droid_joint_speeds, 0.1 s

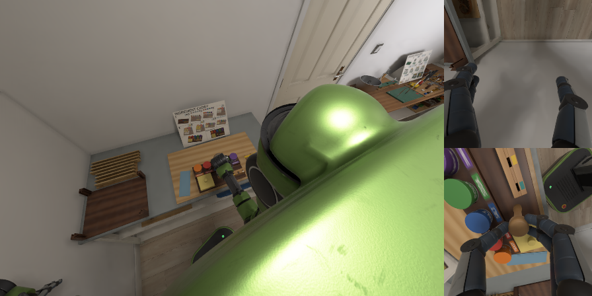R joints 17 -14 103 -16 -54 -152, 408 -346 138, -2 2 -100, -77 63 3, 23, tips 0 -21 145, 12 19 146, -12 20 146. L joints 35 10 95 -39 -111 -75, 407 530 242, 11 8 -99, -86 50 -6, 126, tips 0 75 145, 12 -74 147, -12 -74 147. Torso joints 835. Base. Head -45 55. Camera 84 -50 1030, 40 -40 -82, -70 -71 0

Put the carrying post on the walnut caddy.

[-0.26, 0.18, -0.18, -0.85, -0.84, 1.82, 0.94, 0.000, -0.023, 0.003, 0.000, 0.009, 0.000, 0.000, 0.009, 0.000, 0.00, 0.00, 0.00, 0.00, 0.00, 0.00, 0.00, 0.000, 0.000, 0.000, 0.000, 0.000, 0.000, 0.000, 0.000, 0.000, 0.000, 0.000, 0.000, 0.00, 0.00, 0.00]
